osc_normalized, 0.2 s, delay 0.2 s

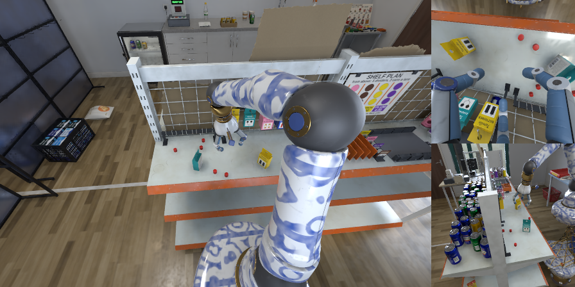R 505 29 162, 13 -21 -97, 44 89 -14, 76, tips 0 -45 146, 40 23 147, -40 23 147. Base. Camera 19 142 682, 68 -8 -73, -11 -99 0

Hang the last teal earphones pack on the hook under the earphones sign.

[-0.002, 0.332, -0.062, -0.127, 0.135, -0.421, -0.07, 0.000, 0.000, 0.000, 0.000, 0.000, 0.000, 0.000, 0.000, 0.000, 0.000, 0.000, 0.000]
